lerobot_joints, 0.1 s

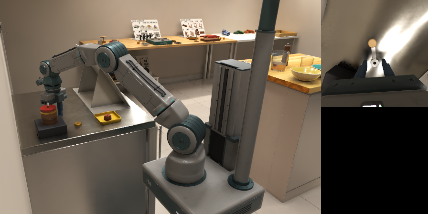R joints 57 46 -6 66 5 68 -5, 375 -558 13, 0 -1 -100, -85 -53 0, 42. Torso joints 446. Base. Camera 613 666 552, -51 -77 -38, -84 54 3
{"j1.pos": 57.3, "j2.pos": 46.4, "j3.pos": -6.1, "j4.pos": 65.6, "j5.pos": 4.7, "j6.pos": 67.9, "j7.pos": -5.1, "grip.pos": 38, "t1.pos": 446.0, "forward.pos": 0.0, "left.pos": 0.0, "turn_left.pos": 0.0}

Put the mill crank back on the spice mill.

{"j1.pos": 57.3, "j2.pos": 46.4, "j3.pos": -6.1, "j4.pos": 65.5, "j5.pos": 4.7, "j6.pos": 67.9, "j7.pos": -5.1, "grip.pos": 2, "t1.pos": 446.0, "forward.pos": 0.0, "left.pos": 0.0, "turn_left.pos": 0.0}
